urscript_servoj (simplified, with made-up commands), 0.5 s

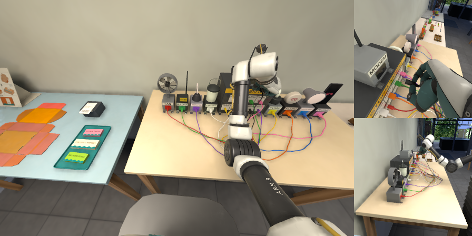R joints 54 3 82 -35 -102 80, 620 -364 239, 47 1 -88, 0 -100 0, 0, tips 17 35 106, 19 57 108, 7 45 63, -10 43 56, -22 41 51. Torso joints 333. Base. Camera 97 -2 582, 67 6 -74, 8 -100 -1
servoj([0.9502, 0.0582, 1.4348, -0.6081, -1.7861, 1.3919])
rq_move(255)
set_thumb([0.017, 0.035, 0.106])
set_index([0.019, 0.057, 0.108])
set_middle([0.007, 0.045, 0.063])
set_ring([-0.010, 0.043, 0.056])
set_little([-0.022, 0.041, 0.051])
set_torso([0.333])
set_base([0.000, 0.000, 0.0000])

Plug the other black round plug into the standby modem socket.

servoj([0.9502, 0.0573, 1.4340, -0.6097, -1.7856, 1.3918])
set_thumb([0.020, 0.054, 0.094])
set_index([0.023, 0.039, 0.096])
set_middle([0.007, 0.044, 0.063])
set_little([-0.021, 0.041, 0.052])
set_base([0.007, -0.022, -0.0018])
